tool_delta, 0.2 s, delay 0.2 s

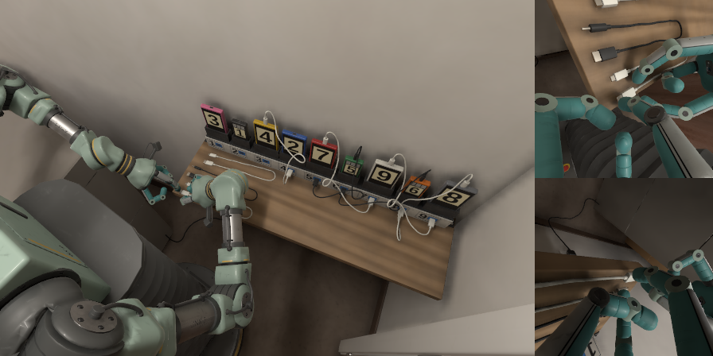R -278 890 429, -63 73 27, -67 -68 29, 31, tips 0 28 103, 18 10 147, -19 10 147. L -329 880 448, 67 73 -10, 73 -68 -11, 10, tips 0 0 147, 16 -10 108, -17 -10 109. Base. Camera 1705, -4 88 48, 100 5 0

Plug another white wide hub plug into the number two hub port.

R500497504500500500499t500500499i500500500m501499499 L501492507500500499501t500500500i500500501m500500500 B500500500
